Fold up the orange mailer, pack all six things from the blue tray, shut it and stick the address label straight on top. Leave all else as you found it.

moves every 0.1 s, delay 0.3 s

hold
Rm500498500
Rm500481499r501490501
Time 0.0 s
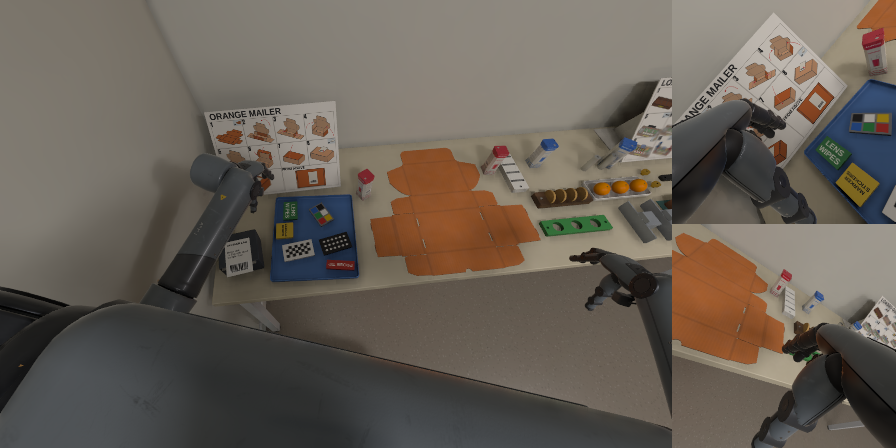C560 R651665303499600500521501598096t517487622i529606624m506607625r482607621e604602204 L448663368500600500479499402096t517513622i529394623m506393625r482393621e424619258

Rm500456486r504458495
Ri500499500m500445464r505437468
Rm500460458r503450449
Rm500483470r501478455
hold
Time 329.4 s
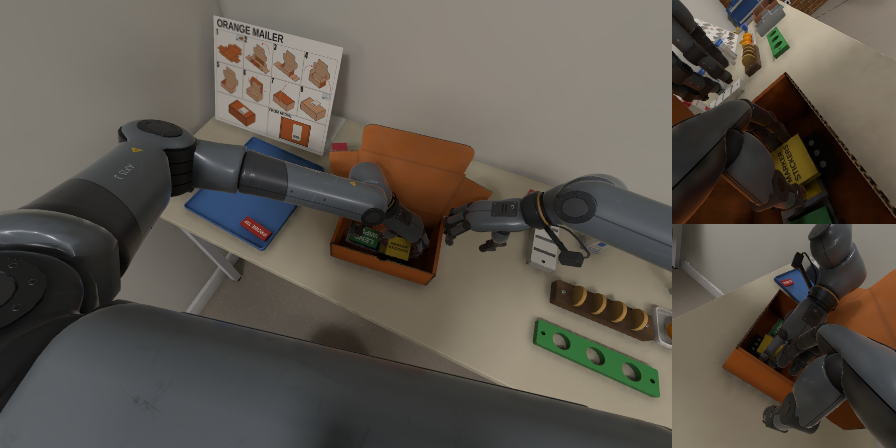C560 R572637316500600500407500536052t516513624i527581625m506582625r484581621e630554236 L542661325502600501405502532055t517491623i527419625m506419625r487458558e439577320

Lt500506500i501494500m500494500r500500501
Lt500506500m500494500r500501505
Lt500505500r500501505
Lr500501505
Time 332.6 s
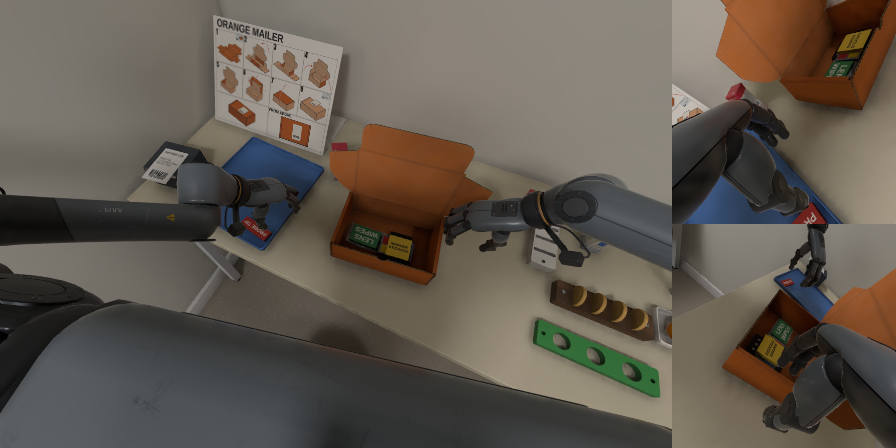C560 R572637316500600500407500536052t516513624i527581625m506582625r484581621e630554236 L462646339500600501427501432068t517496623i527412625m506411625r487460567e381552278

L479527504500492500500e499516496
L491520502500496500500
L498508501
hold
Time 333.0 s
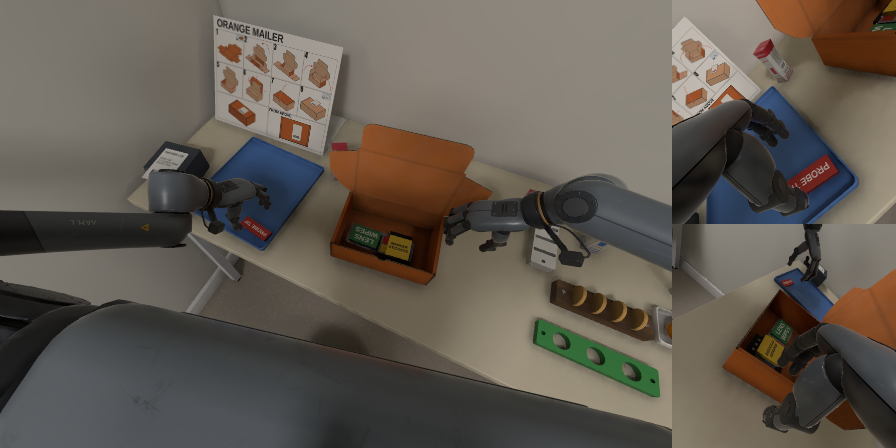C560 R572636316500600500407500536052t516513624i527581625m506582625r484581621e630553236 L447653342500600500441500419068t517496623i527412625m506411625r487460567e380552273

hold
L499505500t500496500i500501500m500503500
L498511500t500491500i499507500m500508500
L498515500t500494500i499510500m500510500
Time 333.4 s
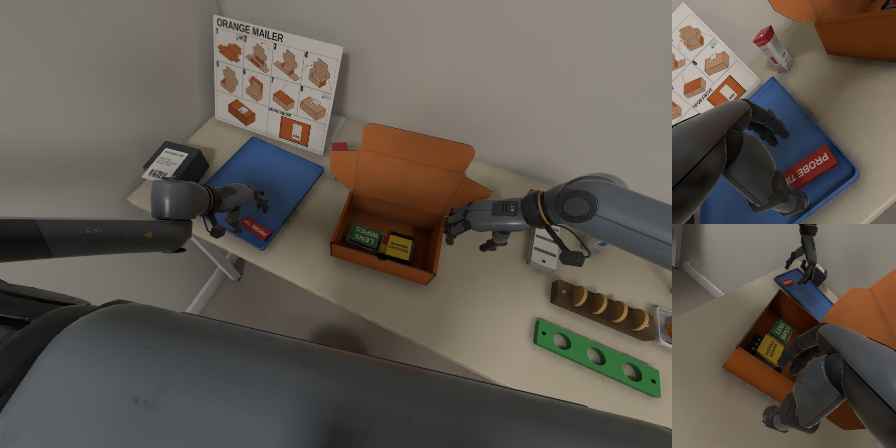C560 R572636316500600500407500536052t516513624i527581625m506581625r484581621e630553236 L446655342500600500442499418068t517496623i527412625m506411625r487460567e380554273

L499513501t500495500i500504500m500505500
L499512500t500496500i500504500m500504500
L500510500t500499500i500501500m500501500
L500508500t500496500i500504499m500503499r500500498
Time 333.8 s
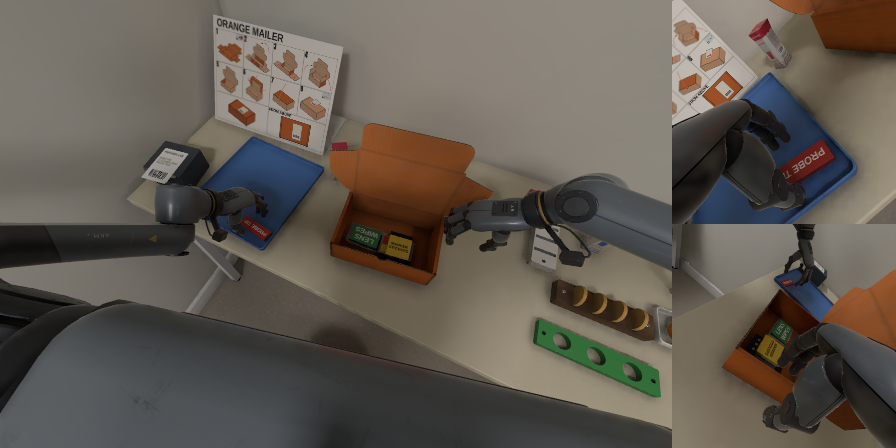C560 R572636316500600500407500536052t516513624i527581625m506581625r484581621e630553235 L446660342500600500442499418052t517488623i527420625m506420625r487460567e380559273

L500507500t501500500i500501500m500501500r500500501
L499508500t500496500i500503500m500503500r500500499
L500507500t500499500i500499500m500500501r500500501
Li500499500m500499500
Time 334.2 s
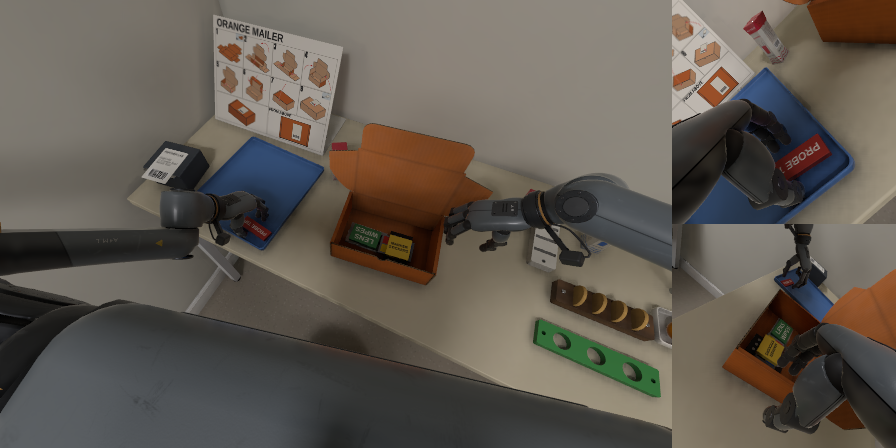C560 R572636316500600500407500536052t516513624i527581625m506582625r484581621e630553235 L446664342500600499442499418046t517485623i526422625m506422624r487460566e380562273

L499505499500500500500
hold
Li500499500
Lt500497500i500502500m500502500
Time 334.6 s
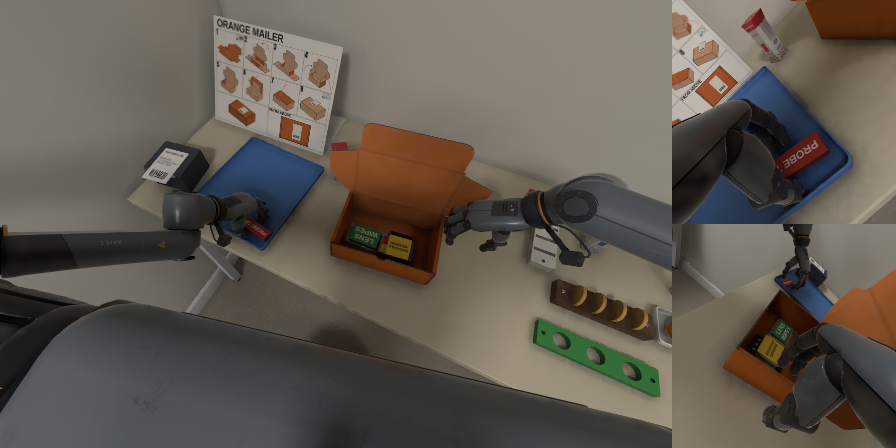C560 R572636316500600500407500536052t516513624i527581625m506581625r484581621e630553236 L446665343500600500442500418046t517485623i526423625m506422624r487460567e380563273

Lt500495500i500505500m500505500
hold
Lm500505500
Li500505500m500505500
Lt501495500i500505500m500505500
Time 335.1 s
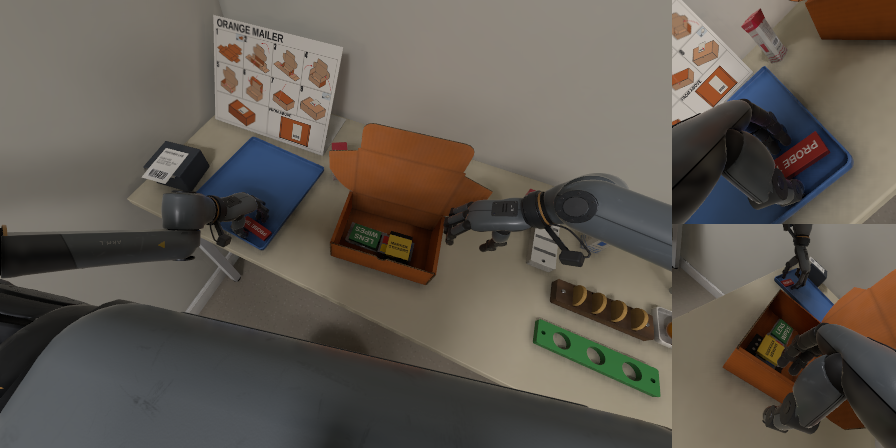C560 R572636316500600500407500536052t516513624i527581625m506582625r484581621e630553236 L446665342500600500442500418042t516484623i526425625m506426624r487460567e380563273

Lt501499500m500505500
L499505500i499506500m500505500
Lm500505500
Li499506500m500505500
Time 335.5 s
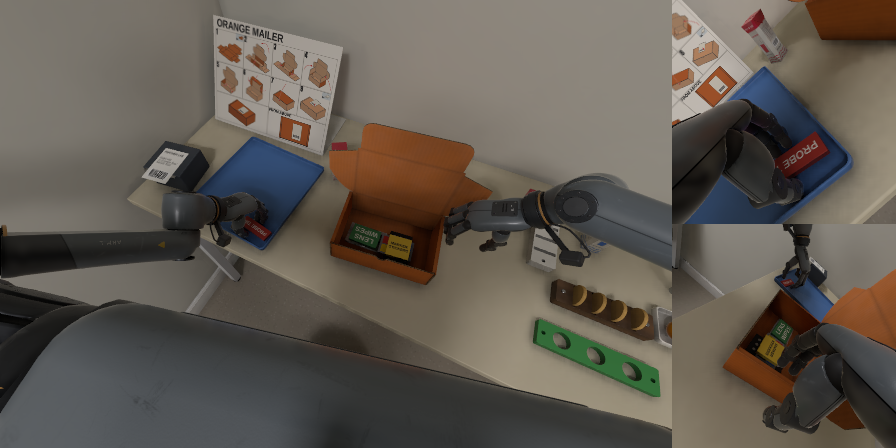C560 R572636316500600500407500536052t516513624i527581625m506582625r484581621e630553236 L446665342500600500442500418037t516484624i526428625m506432624r487460567e380563273

Li499507500m500505500
Lt500499500m500505500
Li499508499m500505500
Li499509499m500500499
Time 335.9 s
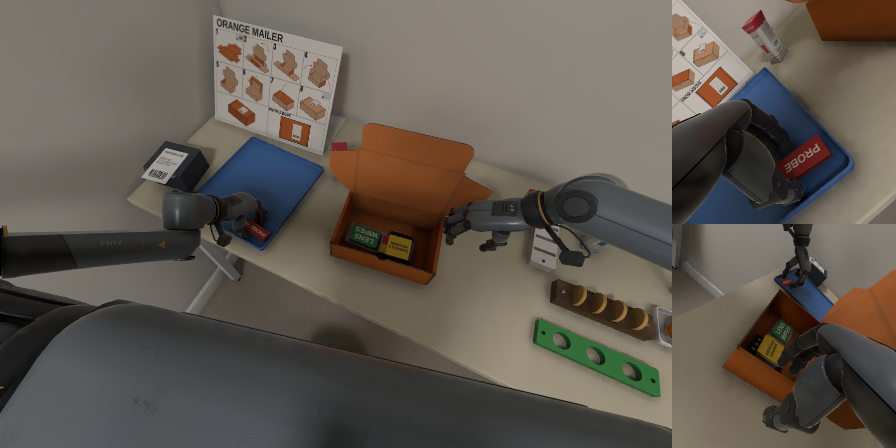C560 R572636316500600500407500536052t516513624i527581625m506582625r484581621e630553236 L446665343500600500442501419033t517484623i525431625m506438625r487460567e380564273

Li499509499m500499500
Li499506500
Lt500496500i500502499m500501500
Lt501491499i500503498m500503498r500500498
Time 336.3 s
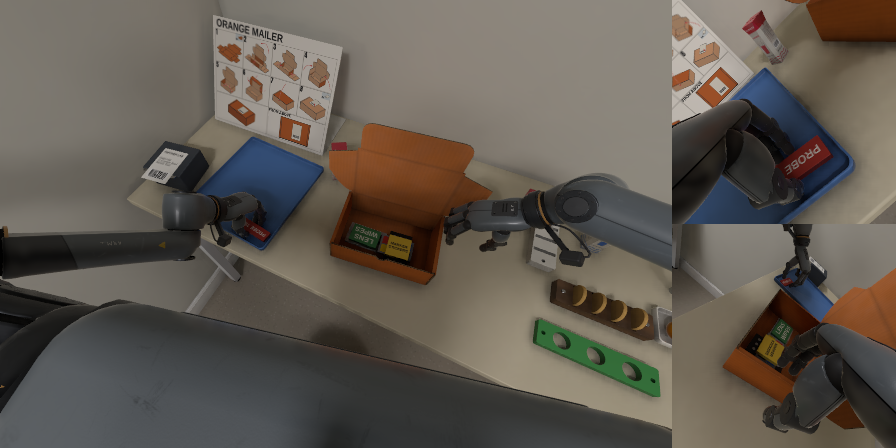C560 R572636316500600500407500536052t516513624i527581625m506582625r484581621e630553236 L446665343500600500442501418028t517484623i525439625m506439625r487460567e380564273

Lr500500497
Li500504499m500504499r500500497
Lr500500497
Lr500500497
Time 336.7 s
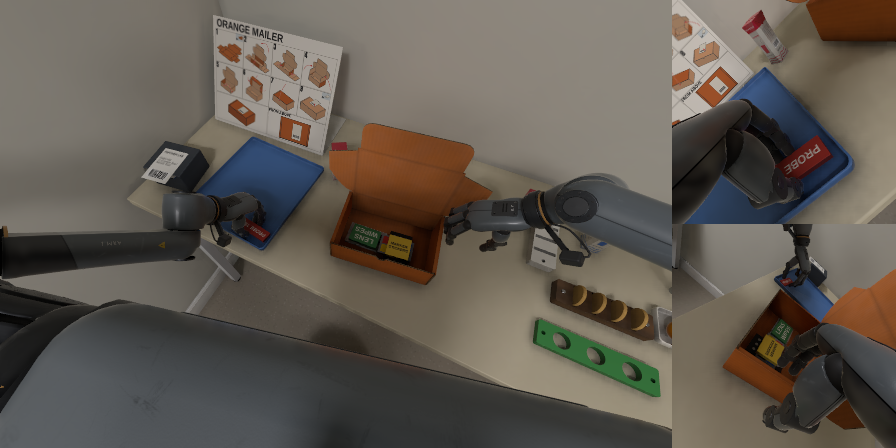C560 R572636316500600500407500536052t516513624i527581625m506582625r484581621e630553236 L446665343500600500442500418026t517482623i525439625m506439624r487460565e380564273

hold
hold
Lr500499498
hold
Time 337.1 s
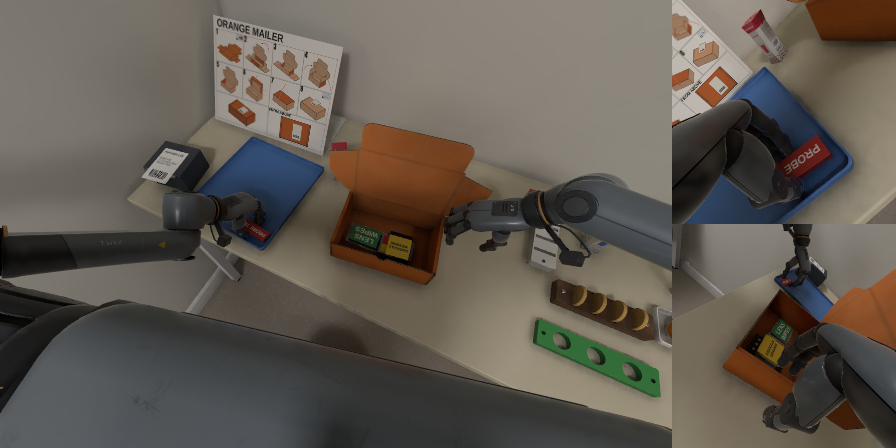C560 R572636316500600500407500536052t516513624i527581625m506581625r484581621e630553236 L446665343500600500442500419026t517482623i525439625m506440625r487459561e380564273

hold
hold
L498504499t500492499i500505499
Lt500491499r500499499
L498503499
hold
Lr500500499
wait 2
L498502499
L498501499
L499500500
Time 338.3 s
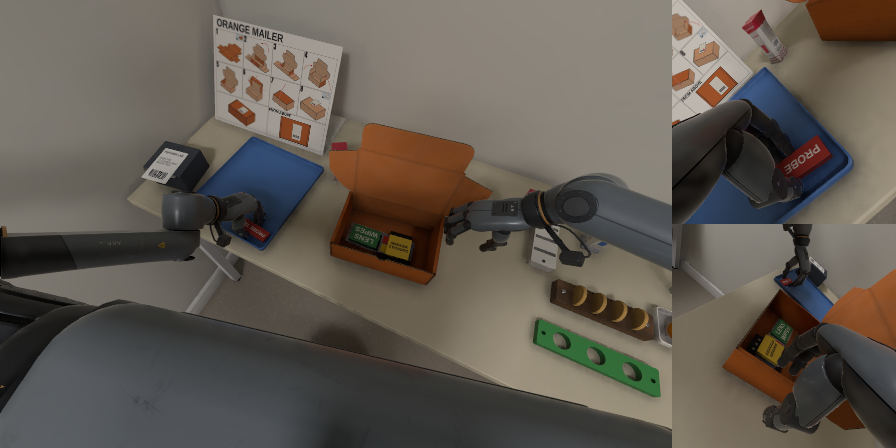C560 R572636316500600500407500536052t516513624i527581625m506582625r484581621e630553236 L446665342500600500442500418026t517482623i525439625m506440625r487458558e380563273

L499499500
L499497500
L500495500
L501495500
L500495500
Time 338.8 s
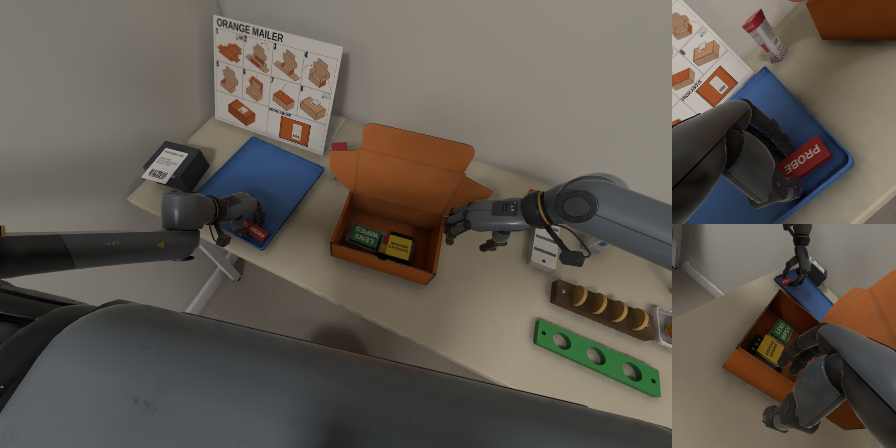C560 R572636316500600500407500536052t516513624i527581625m506582625r484581621e630553235 L445664342500600500442500418026t516482623i525440625m506440625r487458558e380562273

L500492500
L500490500
L500490500
L500490500
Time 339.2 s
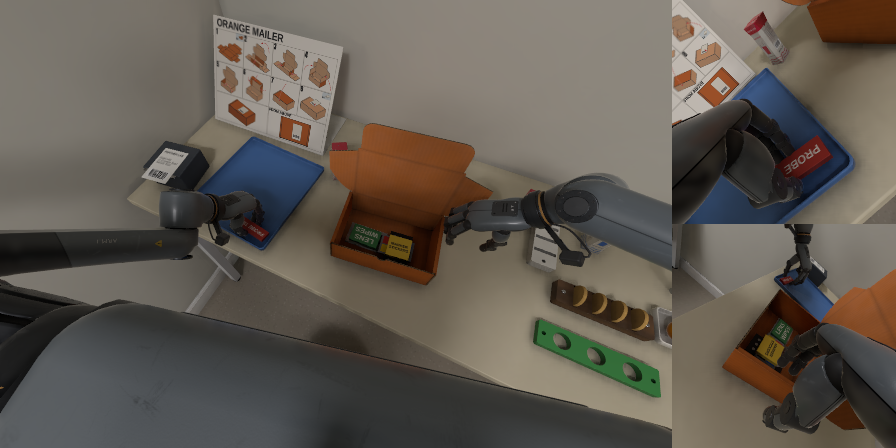C560 R572636316500600500407500536052t516513624i527581625m506581625r484581621e630553235 L445662342500600500442500418026t516482623i525440625m506440625r487458558e380560273

hold
L500498500
hold
hold
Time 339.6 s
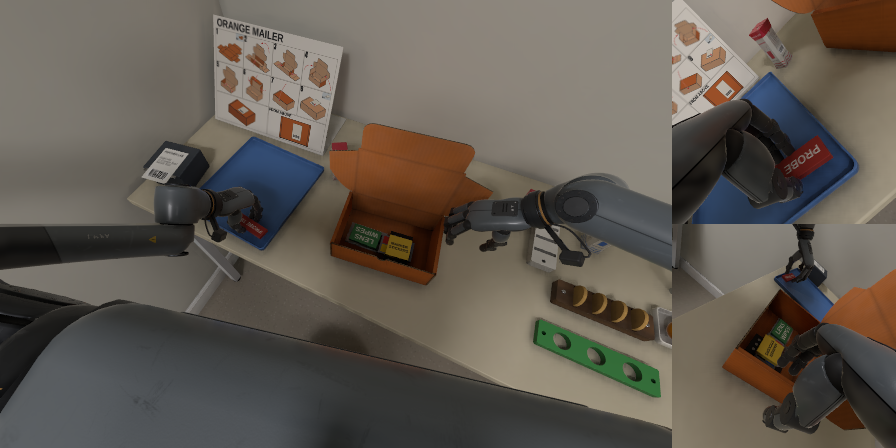C560 R572636316500600500407500536052t516513624i527581625m506582625r484581621e630553235 L446658342500600500442500418026t516482623i525440625m506440625r487458558e380557273

L500490500
L501478499
L502467499500501500500
L506464499500503500500
L518474498500509500500t502491499m500504498
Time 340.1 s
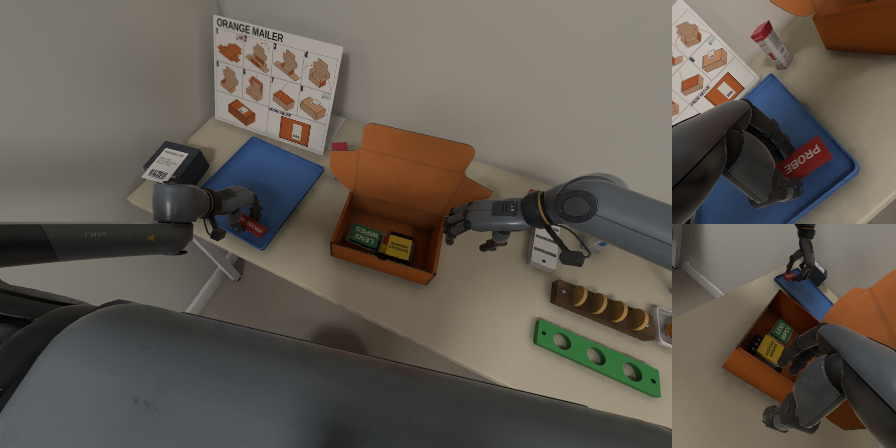C560 R572636316500600500407500536052t516513624i527581625m506582625r484581621e630553235 L446655342500600500442500418026t516482623i525440625m506440625r487458558e380552273

L530487496500515500500
L537495495501517500500
L538497495501518500500
L538498495501519500500
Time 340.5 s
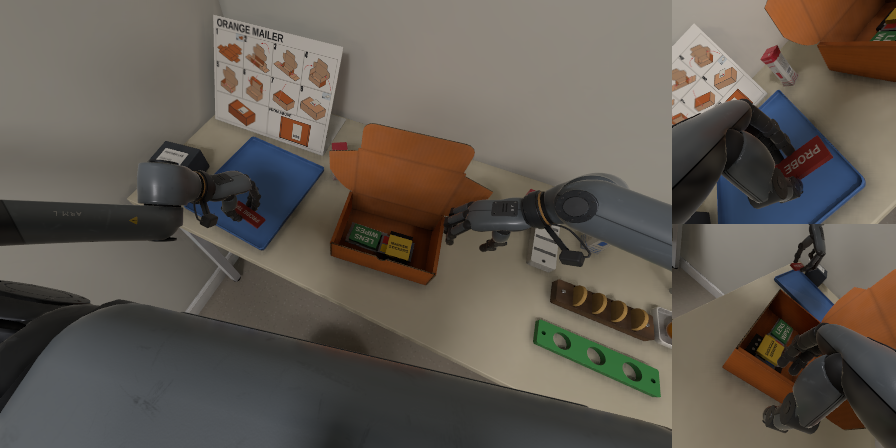C560 R572636316500600500407500536052t516513624i527581625m506582625r484581621e630553236 L451643342500600500435500424026t517482623i525440625m506440625r487458558e380545275

L539497495501519500500
L539497495501519500500
L538497496501519500500
L538498496501518500500e516506528
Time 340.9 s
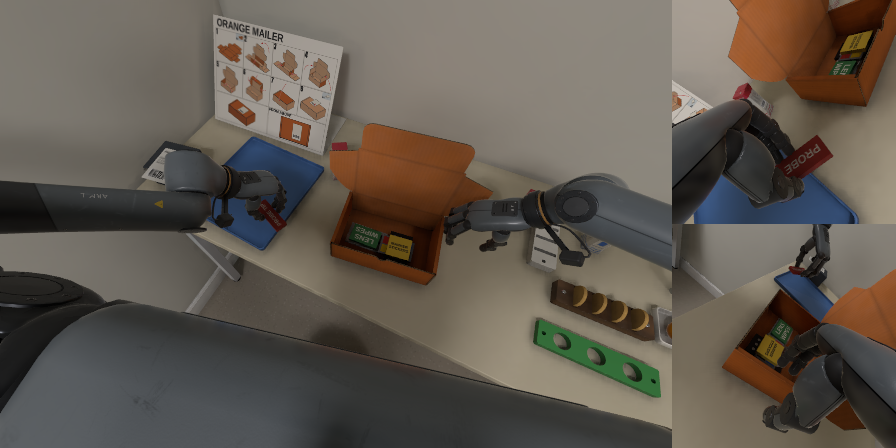C560 R572636316500600500407500536052t516513624i527581625m506582625r484581621e630553235 L467642340500600502417501444026t517482623i525440625m506440625r487458558e383550283

L538498496500518500500e518505529
L538497496500518500500
L538497495501519500500
L539497495501519500500
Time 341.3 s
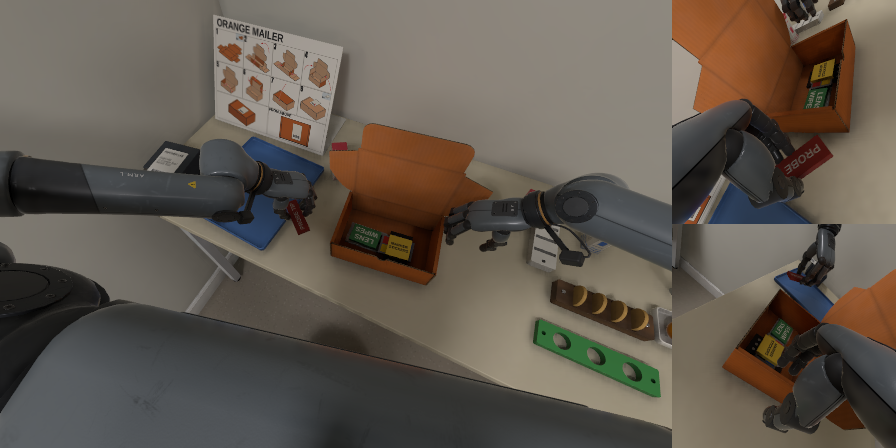C560 R572636316500600500407500536052t516513624i527581625m506582625r484581621e630554235 L484641338501600503405502469026t517482623i525440625m506440625r487458558e390554295

L538498495501518500500
L538497495501518499500t500491499m500503499
L538497495501519499500
L538497496501518500500
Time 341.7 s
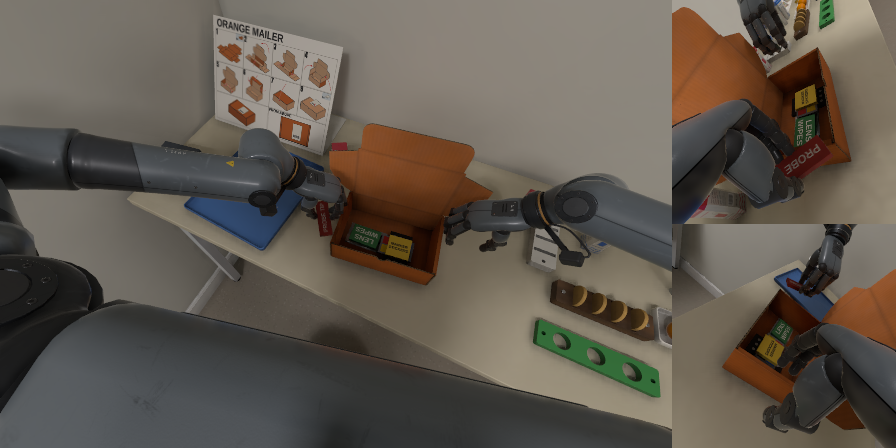C560 R572636316500600500407500536052t516513624i527581625m506582625r484581621e630553236 L500640336501600503400502496026t517482623i525440625m506440625r487458558e401558306

L536500496501517500500
L525516497500512500500
L512533499499506500500e521519506
L503542500498502501500e516520502
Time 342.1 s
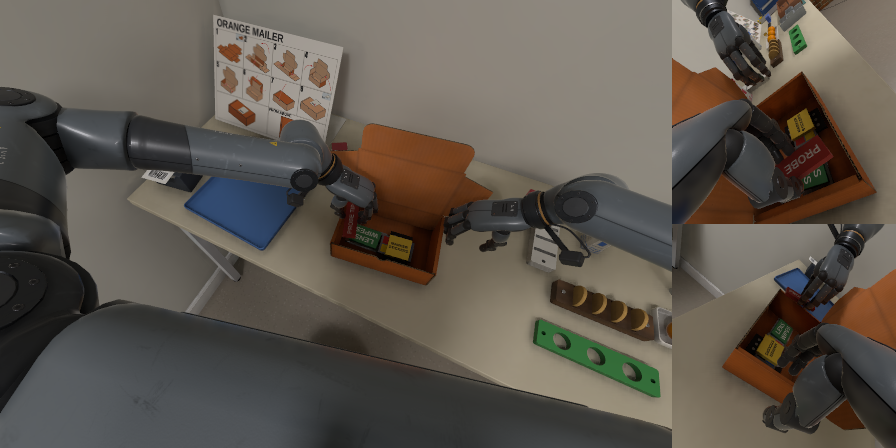C560 R572636316500600500407500536052t516513624i527581625m506582625r484581621e630553235 L517639334503600504403502523026t517482623i525440625m506440625r487458558e414561316

L500540500498500501500e513519500
L499531500
L500521500
L500511500500500499500
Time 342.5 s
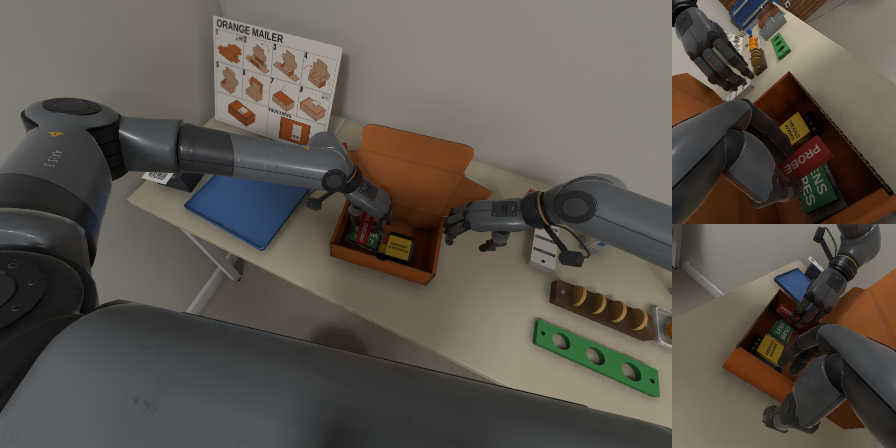C560 R572637316500600500407500536052t516513624i527581625m506582625r484581621e630554236 L522653333502600502405502532026t517482623i525440625m506440625r487458558e422570318

hold
L499501500500500500500
hold
Lt500494499i500504499m500503499
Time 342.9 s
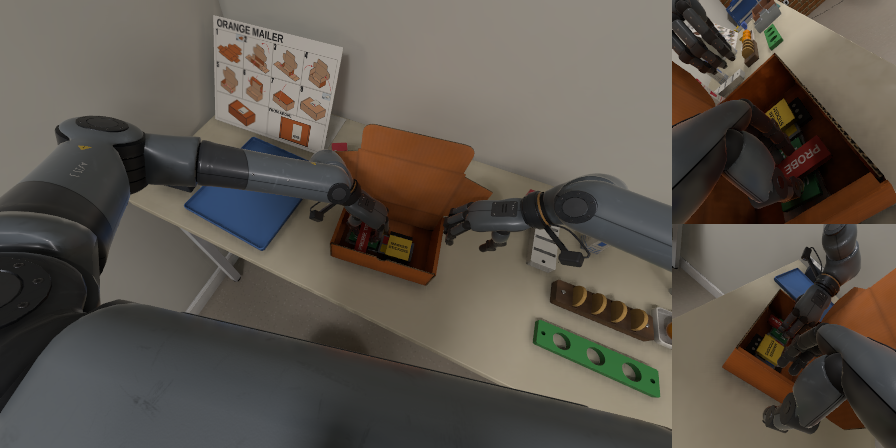C560 R572637316500600500407500536052t516513624i527581625m506582625r484581621e630554236 L522661334503600501405502532026t517482623i525440625m506440625r487458558e424573317

Lt500498500i500501500m500501500
Lt500501500i500499500m500499500
Lt500501500i500499500m500499500
Lt500502500i500498500m500498500
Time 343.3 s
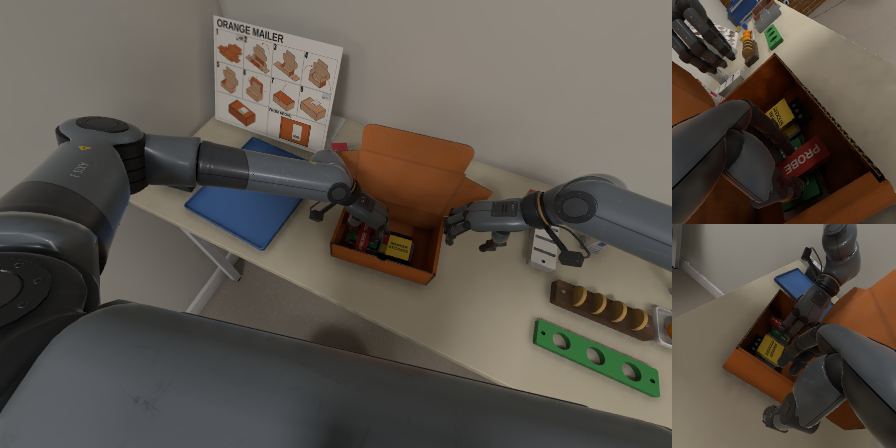C560 R572637316500600500407500536052t516513624i527581625m506582625r484581621e630554236 L522661334502600501405502532026t517482623i525439625m506440625r487458558e424573317

Lt500503500i500497500m500498500
Lt500506500i501492500m500493500r500500501
Lt500509500i501488499m500486499r500501505
Lt500509500i501485499r500502506
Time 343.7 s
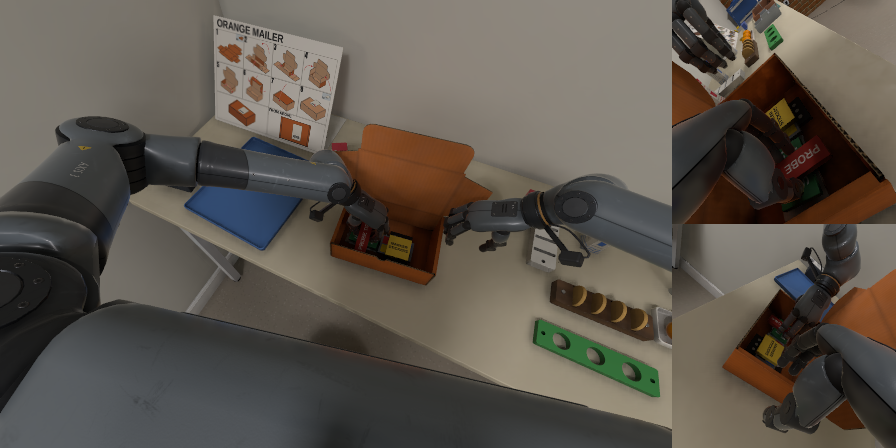C560 R572637316500600500407500536052t516513624i527581625m506582625r484581621e630554236 L522661334502600501405502532029t517484623i525438625m506438625r487458558e424573317

Li501491500r500501505
Li500497500r500500504
Lr500500503
Lt500497500
